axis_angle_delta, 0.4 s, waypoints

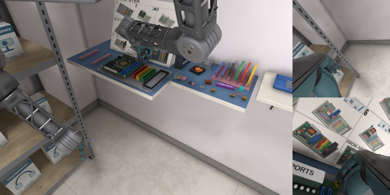R 460 -130 912, 0 0 -100, 75 -66 0, 0, tips 8 41 121, 23 57 125, 7 48 121, -10 42 56. L 74 110 632, -1 0 -100, -88 -48 1, 96, tips 15 12 123, 21 -106 124, 4 -106 125, -13 -107 122. Camera -371 -267 1364, 76 11 -64, 15 -99 0

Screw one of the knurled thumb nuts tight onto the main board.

right position: 0.2 0.3 0.0; rotation: -0.01 -0.01 1.00 3.0; thumb: 0.7 -0.2 0.1; index: 0.0 0.0 -0.1; middle: -0.1 1.0 0.3; ring: 0.0 0.0 0.5
left position: 0.1 0.1 0.0
